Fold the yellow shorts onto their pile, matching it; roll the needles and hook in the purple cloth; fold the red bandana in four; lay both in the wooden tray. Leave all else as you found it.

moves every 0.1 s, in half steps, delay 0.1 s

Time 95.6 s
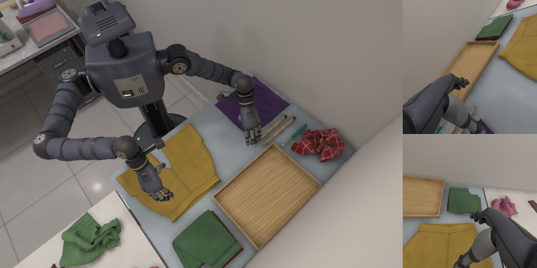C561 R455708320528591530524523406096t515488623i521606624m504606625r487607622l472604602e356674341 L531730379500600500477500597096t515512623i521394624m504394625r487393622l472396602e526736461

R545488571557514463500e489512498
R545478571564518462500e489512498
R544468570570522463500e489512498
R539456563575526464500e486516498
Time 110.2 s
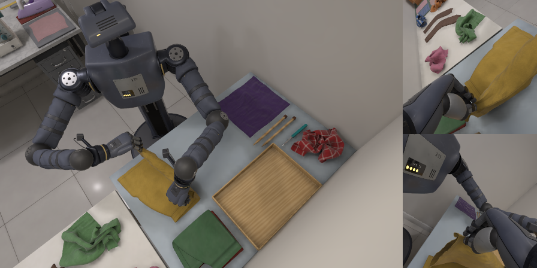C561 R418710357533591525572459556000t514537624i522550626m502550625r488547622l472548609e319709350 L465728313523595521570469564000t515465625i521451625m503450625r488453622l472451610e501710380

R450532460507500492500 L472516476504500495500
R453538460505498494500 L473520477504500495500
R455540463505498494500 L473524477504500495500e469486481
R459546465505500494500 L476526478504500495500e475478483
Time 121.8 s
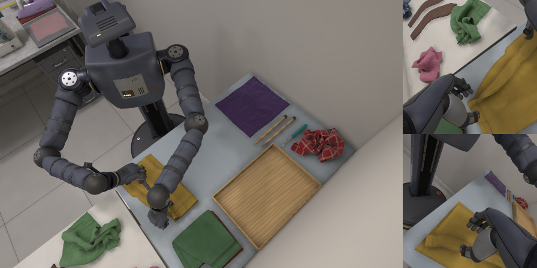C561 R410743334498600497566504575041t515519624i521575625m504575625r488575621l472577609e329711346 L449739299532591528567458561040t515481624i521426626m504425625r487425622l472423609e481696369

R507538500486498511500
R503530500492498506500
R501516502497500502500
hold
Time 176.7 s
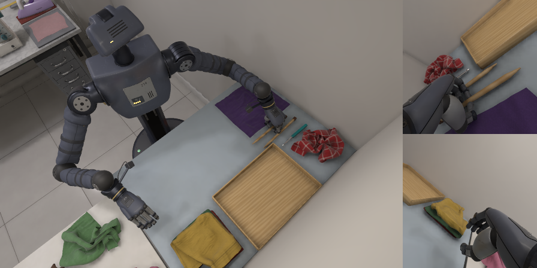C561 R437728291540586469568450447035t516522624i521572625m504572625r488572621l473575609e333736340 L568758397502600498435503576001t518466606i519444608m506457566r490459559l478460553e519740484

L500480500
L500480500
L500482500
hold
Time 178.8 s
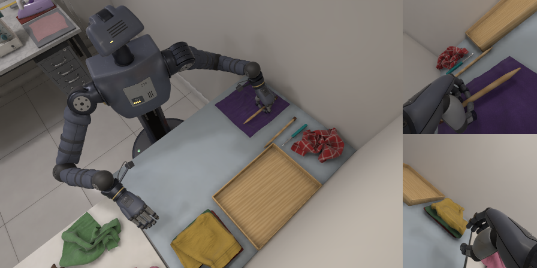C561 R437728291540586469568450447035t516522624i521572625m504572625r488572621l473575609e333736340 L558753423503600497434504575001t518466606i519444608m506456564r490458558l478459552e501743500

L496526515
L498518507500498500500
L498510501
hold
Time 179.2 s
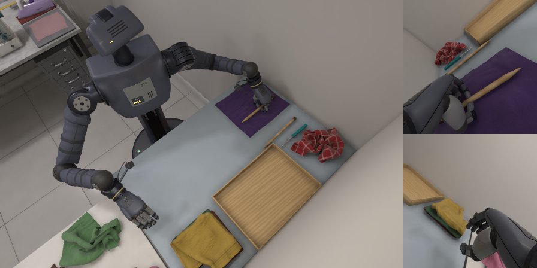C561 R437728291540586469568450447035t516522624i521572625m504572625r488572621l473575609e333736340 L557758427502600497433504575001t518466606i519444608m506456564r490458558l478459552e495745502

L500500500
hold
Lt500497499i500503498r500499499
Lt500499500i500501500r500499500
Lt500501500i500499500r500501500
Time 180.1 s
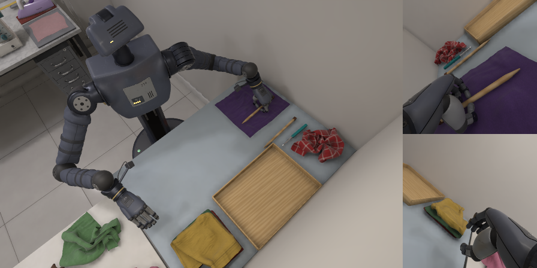C561 R437728291540586469568450447035t516522624i521572625m504572625r488572621l473575609e333736340 L557759427502600497433504574006t517469607i518441609m506456564r490459558l478459552e495745502

Lt500502499m500500506
Li499496499m500500506r500501506
Lm500500506l500500502
Lr500501504
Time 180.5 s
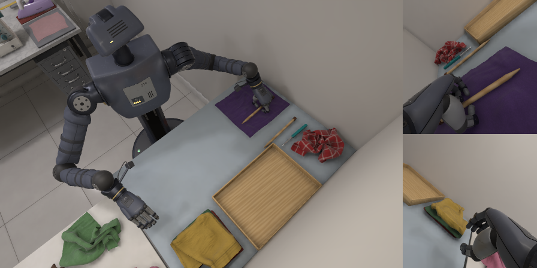C561 R437728291540586469568450447035t516522624i521572625m504572625r488572621l473575609e333736340 L557759427502600497433504574012t517472606i517434608m506456570r490460562l478460555e495745502

Lr500500502l501500502
Lm500500501r500500502
Ll500500502
Ll500500502
L500498500
L500490500
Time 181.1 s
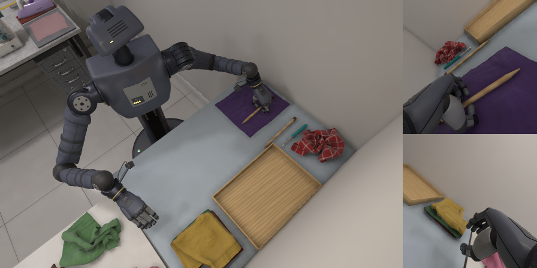C561 R437728291540586469568450447035t516522624i521572625m504572625r488572621l473575609e333736340 L557758427502600497433504574012t517472606i517434608m507457574r490460566l478460558e495745502

L502478499l501501501
L502468496
L506466491
L517472475500502500500
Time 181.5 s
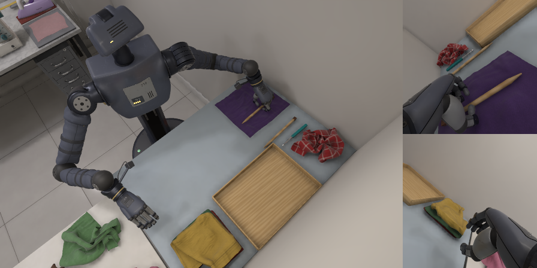C561 R437728291540586469568450447035t516522624i521572625m504572625r488572621l473575609e333736340 L557753426503600497433504574012t517472606i517434608m507457574r490460566l479461560e497744501

L528480457
L534486442
L539492434
L537496435500502500500
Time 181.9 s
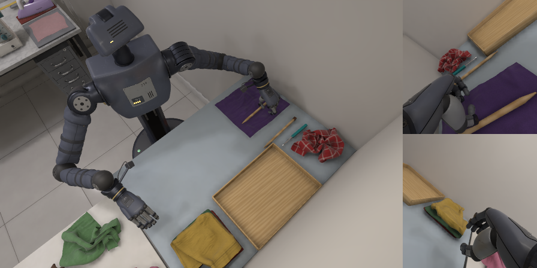C561 R437728291540586469568450447035t516522624i521572625m504572625r488572621l473575609e333736340 L564749416502600498434503575012t517472606i517434608m507457574r490460566l479461560e508740497

L536498441
L534502445
L534506445
L531510447499502498500
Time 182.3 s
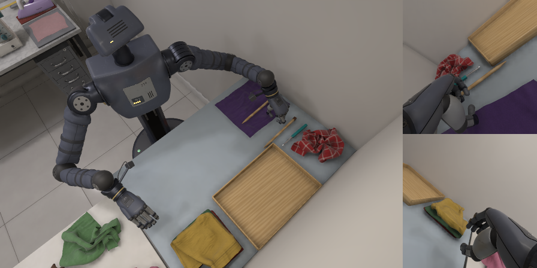C561 R437728291540586469568450447035t516522624i521572625m504572625r488572621l473575609e333736340 L572750404502600498435503576012t517472606i517434608m507457574r490460566l479461560e520735489

L529512451
L521510465
L512506479
L504504489
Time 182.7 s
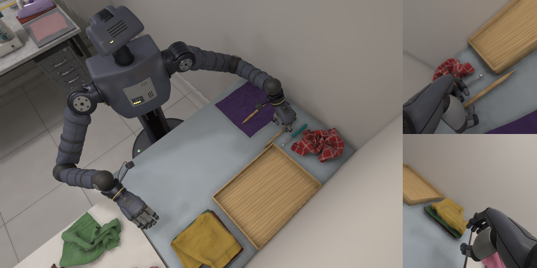C561 R437728291540586469568450447035t516522624i521572625m504572625r488572621l473575609e333736340 L577752395502600498435503576012t517472606i517434608m507457574r490460566l479461560e526732482

hold
hold
hold
L502502499
L503506498
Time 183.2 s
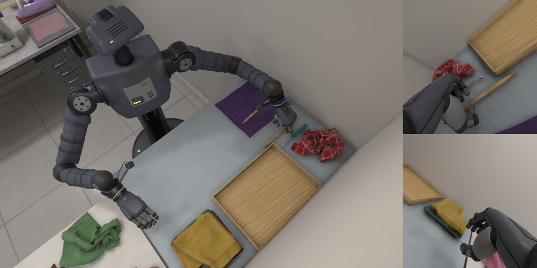C561 R437728291540586469568450447035t516522624i521572625m504572625r488572621l473575609e333736340 L578752394503600497435504576012t517472606i517434608m507457574r490460566l479461560e527732480

L505512494500498500500
L505514494500496500500
L504514495500496500500
L502516496500496500500
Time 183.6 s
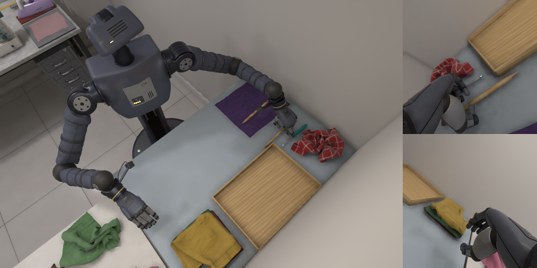C561 R437728291540586469568450447035t516522624i521572625m504572625r488572621l473575609e333736340 L579755393503600498434503575012t517472606i517434608m507457574r490460566l479461560e527733479

L502516499
L500516500
L498516501
L498512501
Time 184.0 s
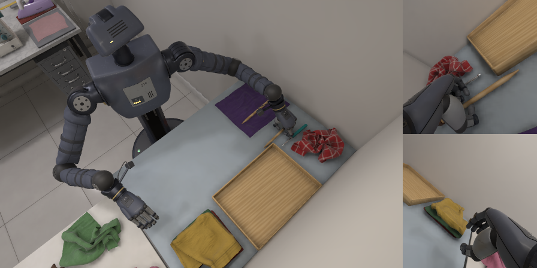C561 R437728291540586469568450447035t516522624i521572625m504572625r488572621l473575609e333736340 L579758392502600498433503574012t517472606i517434608m507457574r490460566l479461560e526734479

hold
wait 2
Lt500495500i501505500
hold
Li500505500
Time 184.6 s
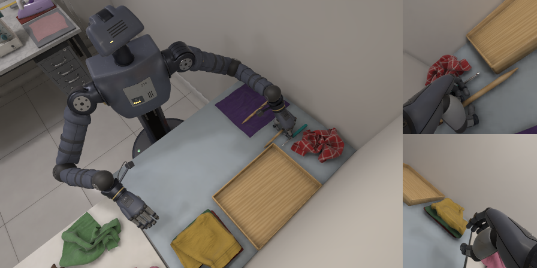C561 R437728291540586469568450447035t516522624i521572625m504572625r488572621l473575609e333736340 L579759392502600498433503574011t517471606i518435608m507457574r490460566l479461560e525735479

Li500505500
Lt500499500i500505500
Lt500498500i501505500
Lt500497500i501505500
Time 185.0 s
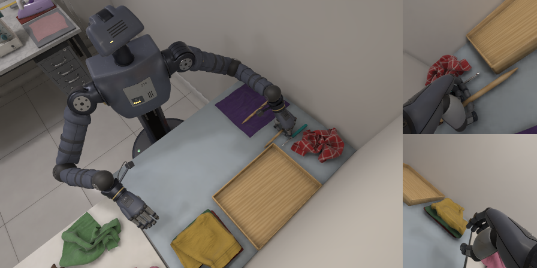C561 R437728291540586469568450447035t516522624i521572625m504572625r488572621l473575609e333736340 L579759392503600498433503574003t517467606i518441608m507457574r490460566l479461560e525735479

Lt500500499i500501499
Lt500498498i500503498m500500498r500500498l500500498
Lm500500497r500500497
Lt501496498i501504498m500500497l501500497
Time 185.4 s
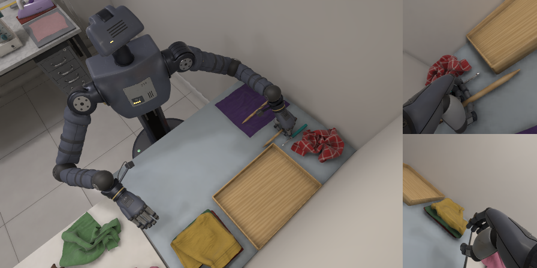C561 R437728291540586469568450447035t516522624i521572625m504572625r488572621l473575609e333736340 L579759392503600498433503574001t517466606i518443608m507456573r490460565l479461559e525735479

L500500500m500500497r500500497
Lm500500497r500500497l501500497
Lt500497499m500500497
Lm500500497r500500497l500500498
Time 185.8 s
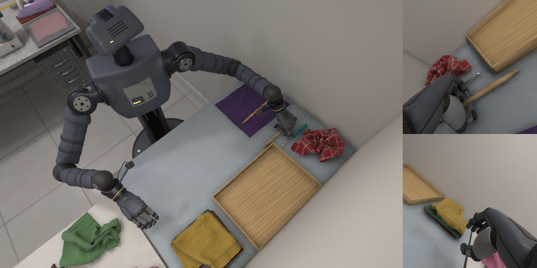C561 R437728291540586469568450447035t516522624i521572625m504572625r488572621l473575609e333736340 L579759392503600498433503574001t518466606i519443608m507456569r490460561l479461555e525735479

L500496500
L500488500m500500497r500499498l500499498
L500482500
L500480500
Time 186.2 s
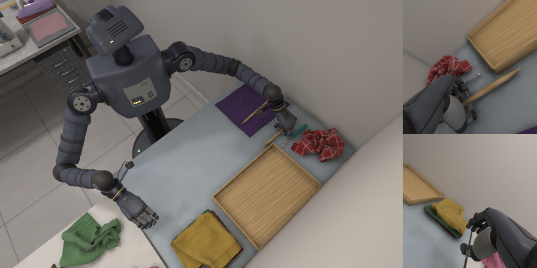C561 R437728291540586469568450447035t516522624i521572625m504572625r488572621l473575609e333736340 L579758392503600498433504574001t518466606i519443608m507456565r490460559l479460553e525735479

L500480500m500499499r499499499l500499499
L500480500
L500486500
L500492500r500498499
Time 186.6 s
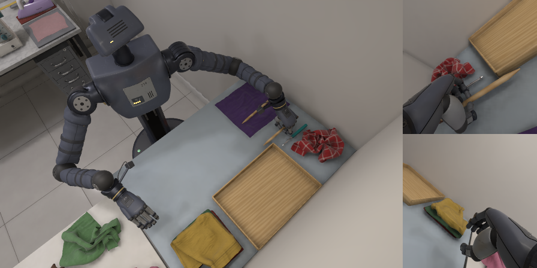C561 R437728291540586469568450447035t516522624i521572625m504572625r488572621l473575609e333736340 L579754392503600498433504574001t518466606i519443608m507456564r490459558l479459552e527733479

hold
hold
hold
L495498506
L491496514
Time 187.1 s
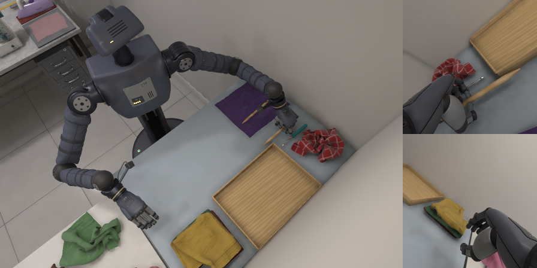C561 R437728291540586469568450447035t516522624i521572625m504572625r488572621l473575609e333736340 L579753392503600498433503574001t518466606i519443608m507455564r490457557l479459552e527733479

L485494526
L479492535
L474492542
L473494545
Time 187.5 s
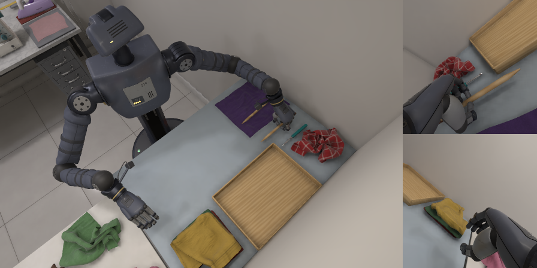C561 R437728291540586469568450447035t516522624i521572625m504572625r488572621l473575609e333736340 L576752397503600497433504574001t518466606i519443608m507455564r490457557l479459552e525733483

L473498547
L473500547
L471500549501498502500
L470502550
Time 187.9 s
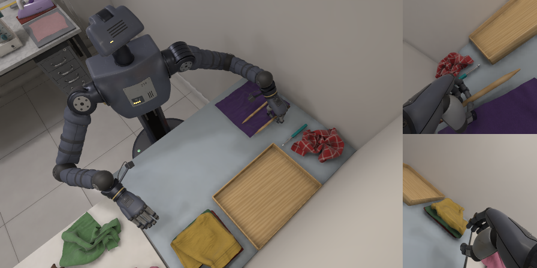C561 R437728291540586469568450447035t516522624i521572625m504572625r488572621l473575609e333736340 L570751407503600497433504574001t518466606i519443608m507455564r490457557l479459552e517736491

L470504550
L472508546
L479514535500500500500
L488520524
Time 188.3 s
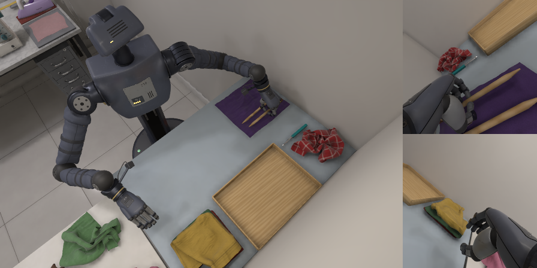C561 R437728291540586469568450447035t516522624i521572625m504572625r488572621l473575609e333736340 L563752418503600498432503573001t518466606i519443608m507455564r490457557l479459552e508740497

L493522515
L498520507
L500510503
hold
